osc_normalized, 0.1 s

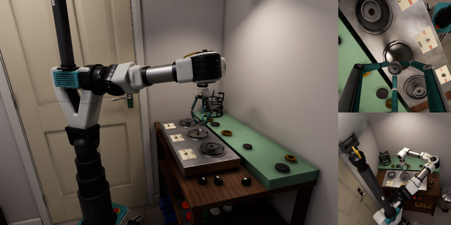R 362 -517 938, 1 -1 -100, 46 89 0, 38, tips 0 -24 199, 22 13 200, -23 14 199. Base. Camera -637 -699 1335, 89 34 -32, 34 -94 -3

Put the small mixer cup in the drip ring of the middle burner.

[-0.016, 0.013, -0.039, 0.000, 0.000, 0.000, 0.73, 0.000, 0.000, 0.000, 0.000, 0.000, 0.000, 0.000, 0.000, 0.000, 0.000, 0.000, 0.000]
